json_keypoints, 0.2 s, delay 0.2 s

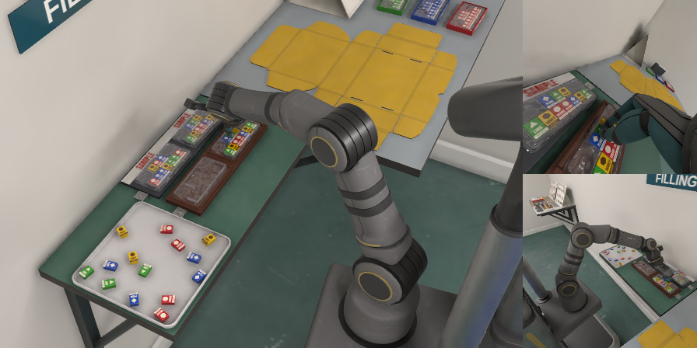R 465 -306 835, 20 -3 -98, -14 -99 0, 0, tips 12 33 105, 15 42 105, 5 37 58. Base. Camera 72 717 1829, 21 -66 -72, -95 -31 1
{"arm": {"points": [441.1, -302.2, 953.0, 466.1, -295.8, 835.3, 463.2, -315.6, 835.3], "thumb": [11.9, 33.3, 104.5], "index": [14.9, 42.0, 105.2], "middle": [5.5, 36.6, 58.2]}, "base": [0.0, 0.0, 0.000]}

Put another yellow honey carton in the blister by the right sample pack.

{"arm": {"points": [441.2, -302.0, 957.7, 466.2, -295.8, 840.1, 463.3, -315.5, 840.1], "thumb": [12.0, 36.8, 103.4], "index": [14.8, 43.0, 105.2], "middle": [5.5, 36.6, 59.4]}, "base": [0.0, -0.1, 0.000]}
